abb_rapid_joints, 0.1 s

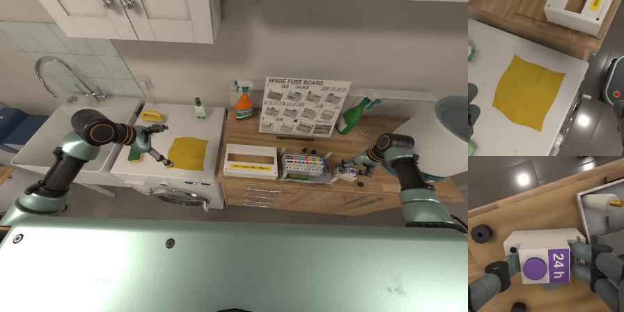R joints 6 46 77 46 -87 -81, 433 -542 76, 0 0 -100, 31 95 0, 48, tips 0 -33 145, 12 32 147, -12 32 146. L joints -3 51 131 62 -83 50, 438 270 257, 35 -32 -88, -92 -32 -25, 126, tips 0 75 145, 12 -74 147, -12 -74 147. Torso joints 926. Base. Camera 119 1 760, 49 1 -87, 3 -100 0
T_ROB_R: MoveAbsJ [6.4,46.1,76.7,45.9,-86.9,-81.3], vmax, fine, tool0;
T_ROB_R: g_MoveTo 47.8;
T_ROB_R: Set_thumb [0.0,-32.7,145.5];
T_ROB_R: Set_index [11.5,32.2,146.6];
T_ROB_R: Set_middle [-11.5,32.4,146.4];
T_ROB_L: MoveAbsJ [-3.1,51.4,130.6,61.5,-83.2,49.6], vmax, fine, tool0;
T_ROB_L: g_MoveTo 126.1;
T_ROB_L: Set_thumb [0.0,75.1,145.5];
T_ROB_L: Set_index [11.5,-74.1,146.5];
T_ROB_L: Set_middle [-11.5,-74.1,146.5];
Set_torso [925.9];
Set_base [0.0,0.0,0.0];

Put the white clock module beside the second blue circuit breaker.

T_ROB_R: g_MoveTo 38.4;
T_ROB_R: Set_thumb [0.0,-27.6,145.5];
T_ROB_R: Set_index [11.5,27.1,146.6];
T_ROB_R: Set_middle [-11.5,27.3,146.4];
